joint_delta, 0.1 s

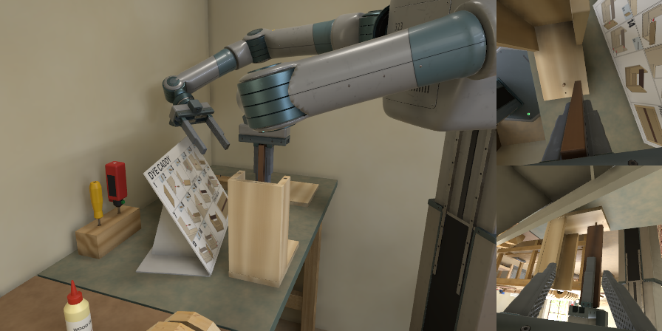R joints 86 57 -110 79 147 -82 66, 525 -318 265, -40 72 -57, -87 -49 0, 72. L joints 74 -9 -96 97 73 -89 -15, 407 -195 184, 1 0 -100, 85 -53 1, 15. Torso joints 867. Base. Camera 641 741 538, -19 -94 -30, -98 20 0

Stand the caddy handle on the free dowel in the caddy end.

L491510490549493491540485 B500500500
